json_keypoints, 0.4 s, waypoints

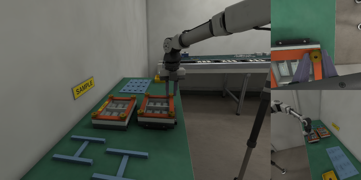R 696 -62 70, 0 0 -100, -100 9 0, 25. Base. Camera 868 574 346, 0 -93 -36, -100 2 -6
{"arm": {"points": [695.9, -62.1, 190.3, 718.6, -63.4, 70.4, 674.0, -59.6, 70.3]}, "base": [0.0, 0.0, 0.000]}

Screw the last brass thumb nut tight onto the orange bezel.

{"arm": {"points": [695.0, -63.7, 190.3, 702.0, -70.5, 70.3, 689.9, -54.6, 70.4]}, "base": [0.1, -0.1, -0.001]}
